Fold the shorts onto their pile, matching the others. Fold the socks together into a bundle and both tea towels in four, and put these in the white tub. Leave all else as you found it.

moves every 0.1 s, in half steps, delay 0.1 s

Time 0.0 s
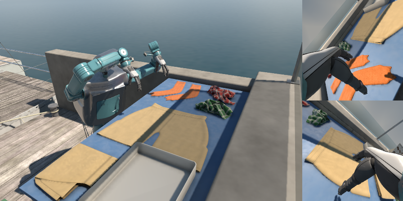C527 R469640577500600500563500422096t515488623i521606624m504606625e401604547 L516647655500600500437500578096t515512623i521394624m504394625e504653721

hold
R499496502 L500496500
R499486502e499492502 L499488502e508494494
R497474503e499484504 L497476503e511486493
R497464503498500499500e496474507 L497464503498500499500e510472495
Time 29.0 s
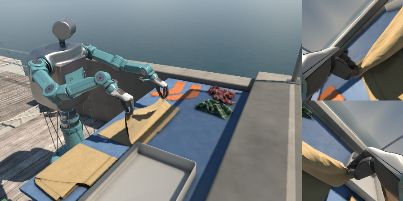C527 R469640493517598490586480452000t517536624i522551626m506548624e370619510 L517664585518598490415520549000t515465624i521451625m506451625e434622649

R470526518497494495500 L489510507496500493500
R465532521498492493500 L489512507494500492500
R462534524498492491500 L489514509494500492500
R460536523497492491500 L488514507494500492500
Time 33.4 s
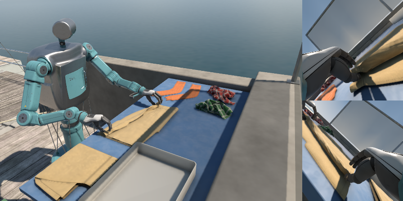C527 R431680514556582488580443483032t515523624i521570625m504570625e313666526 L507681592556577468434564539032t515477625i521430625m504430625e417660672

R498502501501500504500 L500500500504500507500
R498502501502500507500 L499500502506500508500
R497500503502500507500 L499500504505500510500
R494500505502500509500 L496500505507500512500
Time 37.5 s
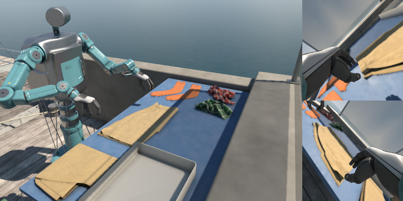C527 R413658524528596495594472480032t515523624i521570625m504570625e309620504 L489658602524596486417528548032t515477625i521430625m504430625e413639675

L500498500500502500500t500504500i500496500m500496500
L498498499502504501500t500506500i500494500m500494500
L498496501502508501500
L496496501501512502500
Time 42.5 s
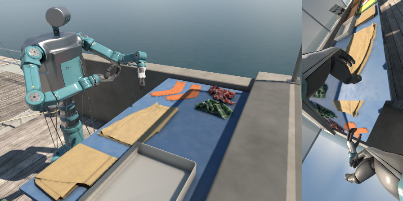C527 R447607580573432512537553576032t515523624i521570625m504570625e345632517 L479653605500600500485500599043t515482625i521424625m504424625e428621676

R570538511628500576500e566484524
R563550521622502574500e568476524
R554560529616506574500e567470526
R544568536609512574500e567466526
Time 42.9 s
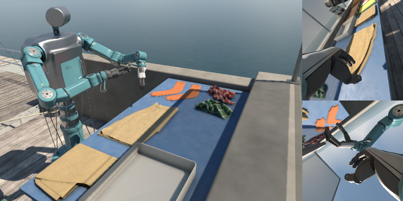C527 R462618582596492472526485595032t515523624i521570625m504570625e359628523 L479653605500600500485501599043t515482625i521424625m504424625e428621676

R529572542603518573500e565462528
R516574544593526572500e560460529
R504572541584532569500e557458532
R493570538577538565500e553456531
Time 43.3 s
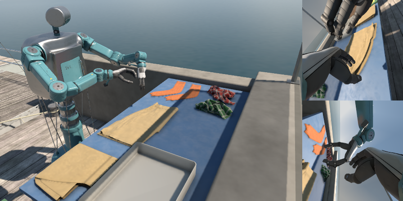C527 R467634589581553476554449567032t515523624i521570625m504570625e369622528 L479653605500600500485500599043t515482625i521424625m504424625e428621676

R484562533568546560500e549454531
R478556525556550556500e544454534
R474548517545554551500e540452533
R469538512537556544500e538452534
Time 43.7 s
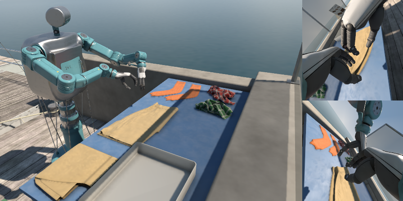C527 R461651597538592494592463512032t515523624i521570625m504570625e381610536 L479653605500600499485501599043t515482625i521424625m504424625e428621676

R469528505528556538500e534452533
R471518500520556531500e530452534
R474510496513554525500e527452535
R475502493508550521500e525452535
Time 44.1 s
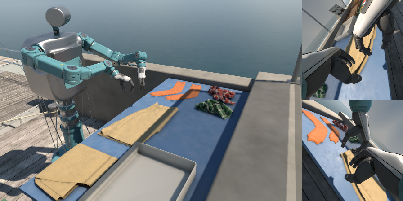C527 R455656598514599502595487473032t515523624i521570625m504570625e386603542 L479653605500600500485500599043t515482625i521424625m504424625e428621676

R478498489504546516500e520456531
R481494488501542511500e516462530
R483490489498538508500e513466527
R486490490498532506500e510472522
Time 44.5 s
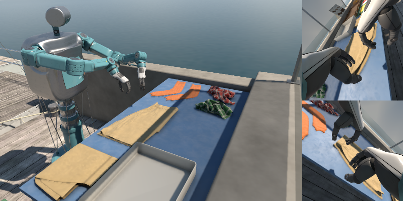C527 R450656596503600503581499441032t515523624i521570625m504570625e390593548 L479653605500600500485501599043t515482625i521424625m504424625e428621676

R490492491497526503500e507476519
R492492491497520503500e504482514
R493494496498512501500e503488511
R497496497499506502500
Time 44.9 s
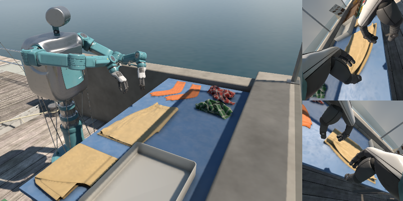C527 R447654594501600501568500426032t515523624i521570625m504570625e392588552 L479653605500600499485501599043t515482625i521424625m504424625e428621676

hold
R500502500500500500500
hold
R500500500
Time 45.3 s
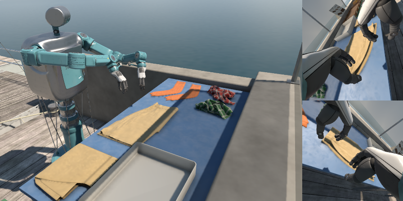C527 R447654594500600500565500424032t515523624i521570625m504570625e392588553 L479653605500600499485501599043t515482625i521424625m504424625e428621676

B500501499
B502505496
B504512490
B506519484
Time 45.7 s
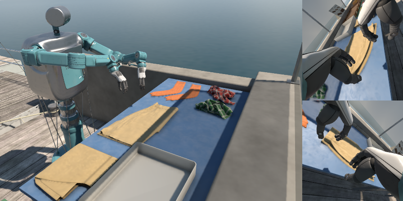C527 R447654594500600500565500424032t515523624i521570625m504570625e392588553 L479653604500600500486500599043t515482625i521424625m504424625e428621677

B508526479
B510533474
B512539468
B515544463
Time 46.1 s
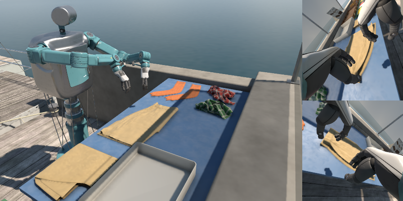C527 R452654595500600500559500420032t515523624i521570625m504570625e394588558 L485653604500600500493500600043t515482625i521424625m504424625e438621679

B517549459
B518553456
B519557453
B521560450
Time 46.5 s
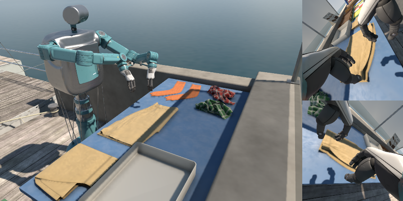C527 R462654597500600500548500413032t515523624i521570625m504570625e399588567 L496653601500600500506500600043t515482625i521424625m504424625e458621682

B522563447
B523565445
B523566445
B523567445
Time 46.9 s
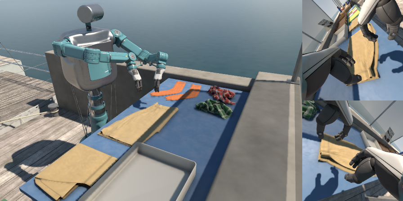C527 R475654597500600500533500406032t515523624i521570625m504570625e408588578 L509653596500600500522500598043t515482625i521424625m504424625e484621681

B523567444
B523566445
B523564447
B522561449
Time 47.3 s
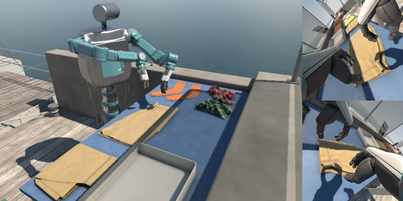C527 R490654595500600500515500401032t515523624i521570625m504570625e421588590 L523653587500600500540500592043t515482625i521424625m504424625e518621675

B520558451
L498500499 B518555454
B517551457
R500500500 B516546462
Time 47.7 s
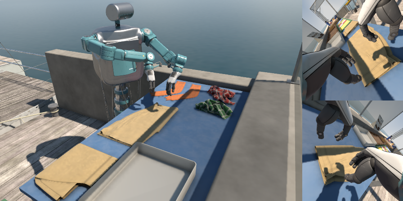C527 R499654592500600500502500400032t515523624i521570625m504570625e429588595 L531653580500600500551501586043t515482625i521424625m504424625e534621669

B514540466
B511534471
B509529476
B506522482
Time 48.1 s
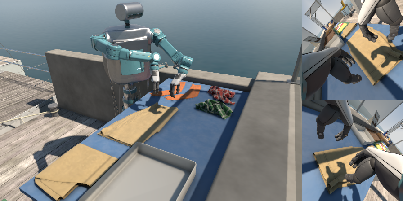C527 R506654588500600500492500400032t515523624i521570625m504570625e437588598 L536654573500600500560500580043t515482625i521424625m504424625e550621661

B504515488
B502508493
hold
hold
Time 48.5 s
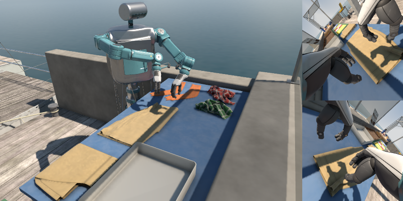C527 R508654587500600500489500401032t515523624i521570625m504570625e441588600 L538653571500600500562501578043t515482625i521424625m504424625e556621657

hold
hold
hold
R501506502t500495500i500505500m500505500 L499506504i500499500m500499500
R500514506498502499500t500494500i500506500m500506500e503520503 L498514508
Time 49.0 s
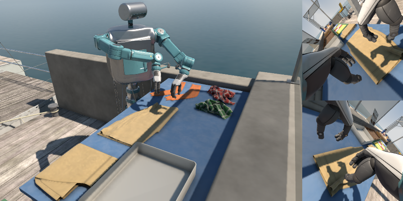C527 R508654587500600500489500401033t515523624i521571625m504571625e441588600 L537654572500600500562501578043t515482625i521424625m504424625e555622658

R501524511498504501500t500494500e505536506 L497524510498500501500
R502530515498504501500m500503500e505548510 L496530513
R504538516496506501500i500501500e508554515 L495540517497500503500
R501544517496506501500e509554517 L495546517497500503500
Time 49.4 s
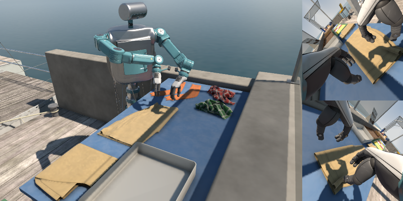C527 R508660590500600498486498401044t515517624i521576625m504577625e442597602 L537660574499600498562503578044t515483625i521423625m504423625e556626662

R502550515496506501500e511554520 L497552516497498503500
R503550511496508501500e510556524 L498550512497498503500
R502550509494508500500e507554525 L498550508497500503500
R500550506e505550525 L498550506497500503500
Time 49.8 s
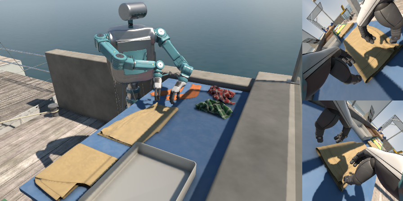C527 R509670592499600495481495402045t515517624i521576625m504577625e443606605 L536670577496600496561506579044t515483625i521423625m504423625e555631666

R499552502496502501500e501546523 L499552504498500501500
R499552502e501546523 L499550502498500501500
R500546500e499542523 L500546500
R500536500498500499500e498536522 L501536498
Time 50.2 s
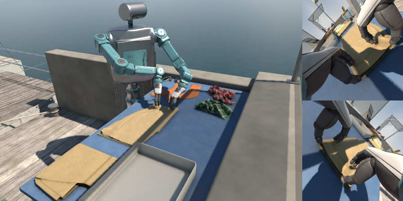C527 R508680593498600493480492402045t515517624i521576625m504577625e444616611 L536680577495600494561508579044t515483625i521423625m504423625e553634668

R500528500e499528518 L500528500
R499520502e498520512 L499520502
R500510500e500512506 L500512500498500499500
R500506500
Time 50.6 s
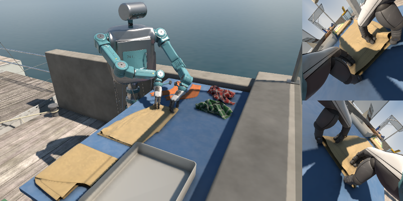C527 R508685593498600492479492403045t515517624i521576625m504577625e444622614 L536685577495600493561508578045t515483625i521423625m504423625e552635668

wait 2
Lt500500499
R499506498499500502500t501505500i500495500m500495500 L500508500499500502500t500494499i500505500m500505500
R499506496498500501500 Lt500495500
R499506496496500501500m500495500 L499506498499500502500m500505500
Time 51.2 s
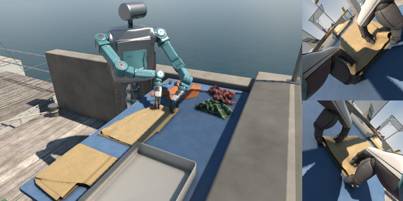C527 R508685593498600492479491402042t515517624i521575625m504575625e444623615 L536685577495600493561509578042t515482624i521425625m504425625e551636668

R497506495i500495500m500495500 L499506498499500502500t500496500i500505500m500505500
R498506493498500501500t500504500i500495500m500495500e498510506 L497506497497500503500t500495500m500505500
R498506493495500503500t500504500i500495500m500495500e499514510 L497508497t500495500i500505500m500505500
R497506495t500505500i500495500m500494500e500510508 L499508498497500503500t500495500i500505500m500506500
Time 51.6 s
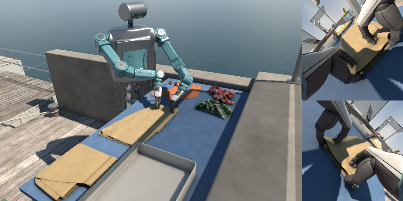C527 R508685592498599490480490403036t515519624i521570625m504570626e443623615 L535685576493599491561511578035t515480624i521430625m504429626e551636668

R496508493i500495500m500494500 L499508496t500494500i500505500m500506500
R496508493496502501500t500506500i500495500m500494500 L497508495t500494500i500505500m500506500
R496508493495502503500i500494500m500494500 L497508497498500501500t500494500i500505500m500506499
R498508493495500503500t500506500i500494500m500494499 L497508497497500503500t500493500i500506500m500507499
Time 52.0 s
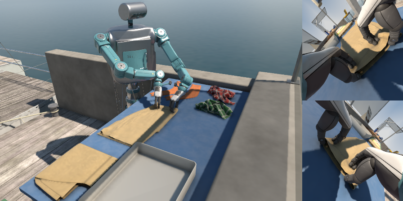C527 R508685591498599488479487403029t515521625i521565626m504564626e443624616 L535685576492599490561513578027t515477625i521435626m504434626e551636668

R496508493t501507500i500494500m500493499 L499508498497500503500t500493500i500506500
R496508493495500503500t501507499i500493499m500493499 L497508495497500503500t500493500i500506500m500506500
R497508491t501508499i500493499 L497508495t500492499i500507499m500506499
R496508493t500508500i500494500m500494500 L497508497499500504500t500492499i500507499m500506499
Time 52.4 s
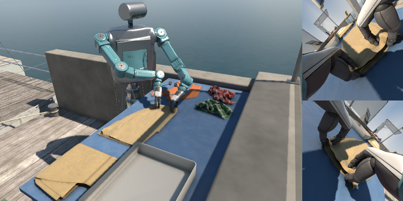C527 R508685590497599485480485403019t515524625i521558626m504558626e444624616 L534685575491599487561516578016t515472625i521441626m504440626e550636668

R496508493496500501500t500506500i500495500m500494500 L497508497497500503500t500493499i500507499m500506499
Rt500506500i500494500m500494500 L497508497t500494500i500506500m500506500
R495508494497502503500t500508499i500493499m500493499 L497508497498500501500t500499500i500506500m500506500
Rt500505499i500496499m500497499 Li500507498m500507499
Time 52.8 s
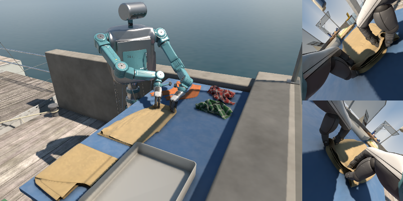C527 R508685589497598482480482404009t516529625i522553626m504553627e444624616 L533685574489598485561519577006t516467625i521447626m504445626e550637668

R497510495499500502500t501519494i498489495m501493496 Lt501483495i499511496m500506497
R497510497t503532488i497481491m501488494 Lt502469488i498518492m501509494
Rt504541481i497476487m501485492 Lt504459480i497524487m501512492
hold
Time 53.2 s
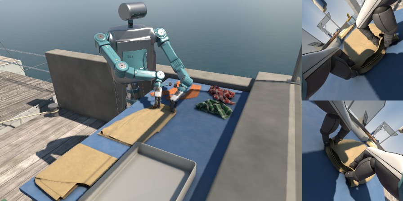C527 R508685589496598481480481404005t516529625i521548625m504550626e444624616 L533685574488598484561520577003t516467625i521450626m504448625e549637668

Lt504461481
Lm501510495
Rm500486492
Rt504540482 Lt504461481i497525487
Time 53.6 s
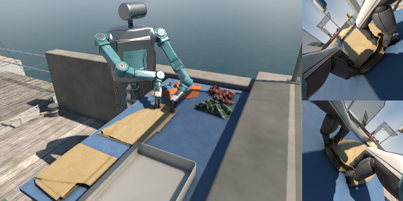C527 R508685589496598481480481404003t516531625i521549625m505550626e444624616 L533685574488598484561520577000t516466625i521450625m502451624e549637668

Ri497476487
R496508499m501485492 L502506499
R496500499500500500500 L501500498t504460480m503509495
R495492496498500501500 L501490498499500502500
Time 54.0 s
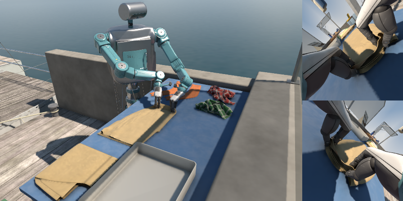C527 R508684589496598481480481404003t516532625i521549625m504550626e444624616 L533685574488598484561520577000t516466625i521450625m502452623e549637668

R493480494i497475486 L499478498
R495466494496500501500t504540481 L497466495497500503500m500510495
R493456494494502500500 L496456493494500505500
R492450491493500502500 L497448491494500507500
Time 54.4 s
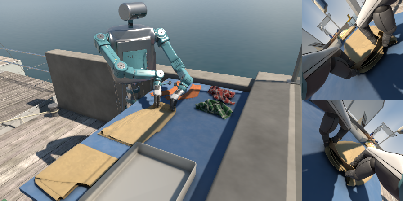C527 R507680588496598479480479404002t516532625i521549625m504549626e443623614 L532680573487598484561521577000t517466625i522450626m505452624e550637668

R493442489489500503500 L495442490492500506500
R491436487486500504500e500470479 L493436488489500509500i496525486
R489436486484500504500e500466479 L492436485486500511500
R488436484484500506500 L493436483486500511500
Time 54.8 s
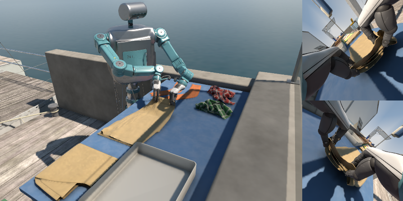C527 R505668585494596472480471406002t516532625i521549625m504549626e442618610 L531668570482596477559529575000t517466625i522450626m503453624e552635668

R488436484482500505500 L491436483486500511500t503460480
R491440483484500504500e503446476 L489440482486500511500
R491446483486500504500e508424473 L489446482486500511500
R488452484486500504500e508426479 L491452483489500509500
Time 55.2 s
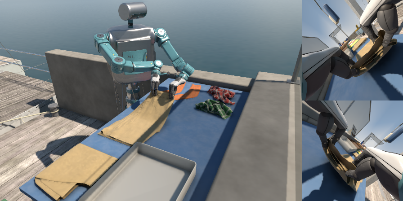C527 R502653581492591459481458411002t516533625i521550625m504550627e442606604 L528653566474591467556542571000t517465625i522449626m503452624e552634666

R491462487489500503500e506444487 L492462485491500508500
R493470489491502502500e504460493 L493470488494500505500
R496478493e504470495 L497478491495500503500
R497484495498500501500e501480496 L497484495495500503500
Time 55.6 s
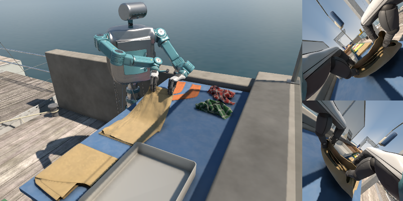C527 R501646578490587452482451415002t516533625i521550626m504550627e443597602 L527646563470588462554548569000t517465625i522449626m503452624e552633665

Re501490498
hold
R500500500 L500500500
hold
